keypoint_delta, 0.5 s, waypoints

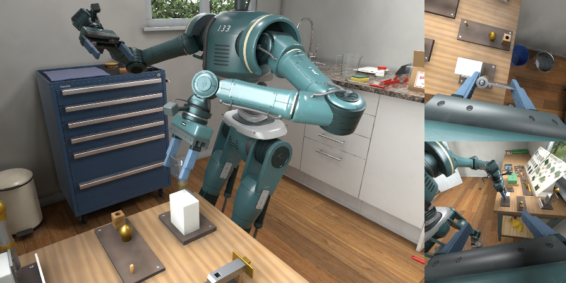R -303 133 1008, 62 47 -63, -64 -16 -75, 110. L -85 350 676, -35 90 -24, -57 0 82, 68. Base. Camera 479, 0 38 92, 100 0 0

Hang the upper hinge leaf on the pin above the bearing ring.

R500500500 L500501500491500512508500488
